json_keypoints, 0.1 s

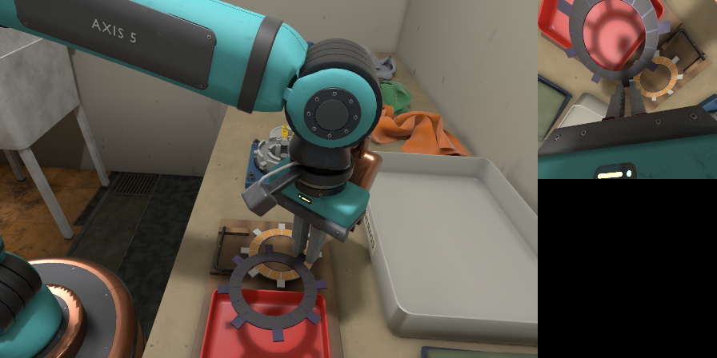R 592 -314 109, 0 1 -100, -48 88 1, 10. Camera 421 -573 460, 31 73 -61, 93 -37 4
{"arm": {"points": [592.1, -315.2, 229.5, 599.2, -327.4, 109.3, 584.7, -300.7, 109.6]}}

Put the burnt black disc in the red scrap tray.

{"arm": {"points": [576.5, -359.7, 205.5, 579.7, -369.0, 85.5, 572.0, -350.5, 85.6]}}
